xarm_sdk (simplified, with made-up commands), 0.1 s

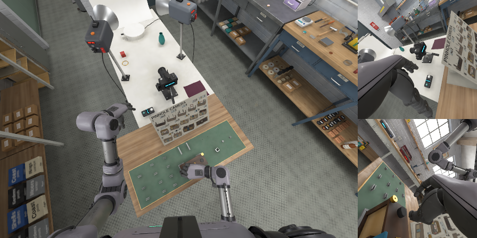R 191 -38 147, 31 50 -81, -20 87 46, 23, tips 15 20 124, 23 73 125, 5 43 74, -11 40 66, -27 37 59. L 480 270 319, 0 0 -100, -94 34 0, 96, tips 15 12 123, 26 -105 124, 5 -106 125, -16 -106 122, -40 -102 103. Base. Head -3 69. Camera 216 -3 939, 36 -2 -93, -5 -100 0
right.set_servo_cartesian([191.3, -37.7, 147.4, 150.3, 21.4, -179.0])
right.set_gripper_position(204)
right.move_thumb(14.7, 20.0, 124.1)
right.move_index(22.8, 72.8, 125.5)
right.move_middle(5.0, 43.3, 74.2)
right.move_ring(-11.3, 40.3, 65.8)
right.move_little(-27.0, 37.5, 59.5)
left.set_servo_cartesian([480.3, 269.8, 319.2, -179.8, 0.1, -110.0])
left.set_gripper_position(850)
left.move_thumb(15.0, 12.0, 123.1)
left.move_index(25.9, -105.4, 124.4)
left.move_middle(5.0, -106.2, 125.3)
left.move_ring(-16.1, -106.3, 121.7)
left.move_little(-39.7, -102.0, 103.2)
base.move(0.0, 0.0, 0.0)
head.move(-2.8, 68.7)

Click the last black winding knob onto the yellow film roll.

right.set_servo_cartesian([192.9, -32.6, 150.9, 148.7, 8.9, -181.9])
right.set_gripper_position(203)
right.move_thumb(14.7, 20.2, 124.1)
right.move_index(23.1, 72.2, 125.4)
right.move_middle(5.0, 43.3, 74.3)
right.move_ring(-11.6, 41.0, 65.0)
right.move_little(-27.3, 37.4, 59.6)
left.set_servo_cartesian([480.5, 269.9, 319.4, -179.8, 0.1, -110.0])
base.move(0.0, -0.1, 0.0)
